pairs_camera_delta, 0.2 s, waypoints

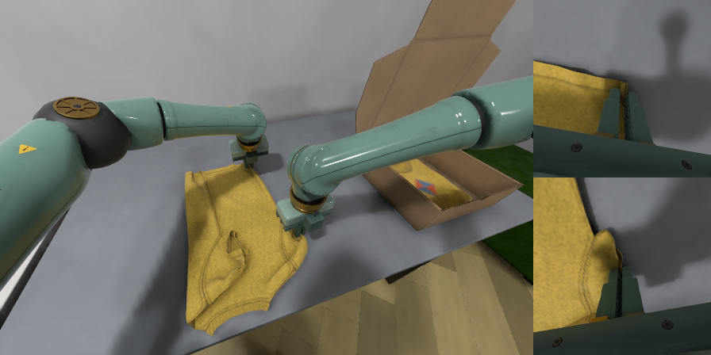R 80 132 441, 1 71 71, 92 -28 27, 3. L -61 -48 620, -9 43 90, 95 -23 21, 8. Base. Head 0 45. Camera 423, 0 -71 -71

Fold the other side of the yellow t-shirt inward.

R: position x=-3 y=+1 z=+0 rotation rx=-0.1 ry=+0.1 rz=-0.4 grip=-3 | L: position x=-5 y=+1 z=-1 rotation rx=-0.1 ry=+0.1 rz=+0.1 grip=-3 | base forward=+0 left=+0 turn_left=+0.0 | head pan=+0.8 tilt=-0.3
